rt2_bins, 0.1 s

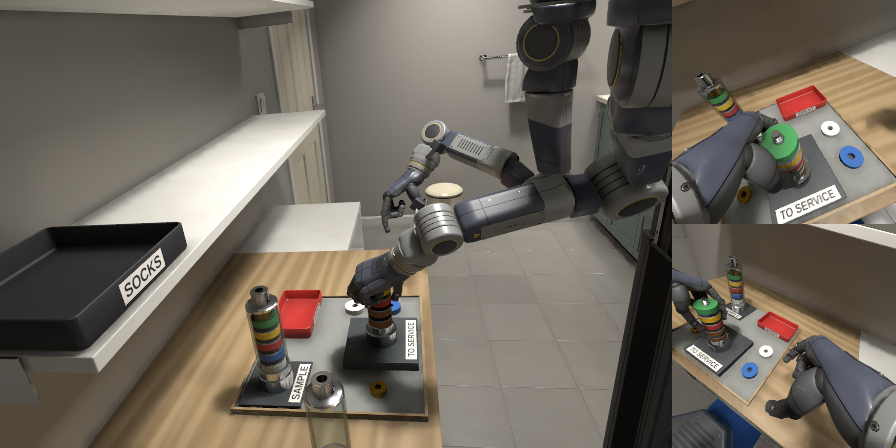R 375 -267 180, -9 41 -91, 98 21 0, 44, tips 15 7 125, 16 87 126, 6 44 74, -10 40 66, -21 39 60. L 424 -26 134, 0 -38 -93, -100 0 0, 45, tips 15 -15 125, 23 -75 126, 6 -75 125, -10 -40 66, -21 -39 60. Base. Camera 346 735 632, 18 -90 -40, -98 -15 -10

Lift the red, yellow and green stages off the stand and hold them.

0 128 128 128 128 128 128 138 128 128 128 128 128 128 128 128 128 128 128 128 128 128 128 128 128 128 128 128 128 185 130 116 122 128 134 126 128 133 126 128 128 127 128 128 128 128 128 128
